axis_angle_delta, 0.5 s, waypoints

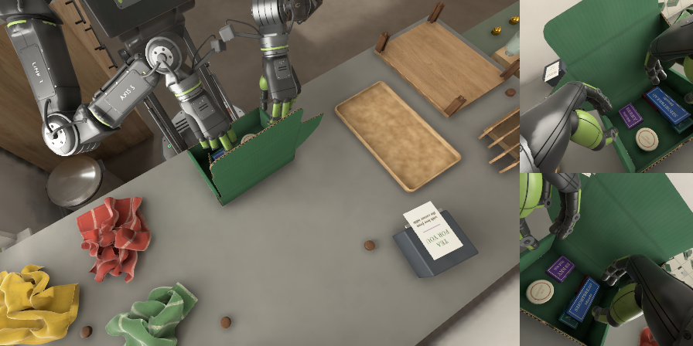R 452 -44 156, -1 -4 -100, 100 8 -1, 46, tips 15 16 125, 24 78 125, 6 77 125, -10 40 66, -21 39 59. L 462 88 163, -4 -25 -97, -99 15 0, 29, tips 15 -27 124, 23 -70 125, 6 -70 124, -10 -40 65, -21 -39 59. Base. Camera 807 -129 741, -36 17 -92, 56 83 -6

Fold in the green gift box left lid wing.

right position: 1.9 3.7 -10.0; rotation: -1.00 -0.06 0.05 6.2; gripper: 4.7; index: 0.0 0.0 0.0; middle: -0.1 0.1 0.0; ring: 0.0 0.0 0.0; little: 0.0 0.0 0.0
left position: 4.2 11.0 0.5; rotation: -0.99 0.16 -0.05 25.8; gripper: 3.1; thumb: 0.0 0.3 0.1; index: 0.1 0.0 0.1; middle: 0.0 0.0 0.1; ring: 0.0 0.0 0.1; little: 0.0 0.0 0.1
base: 0.0 0.0 0.0
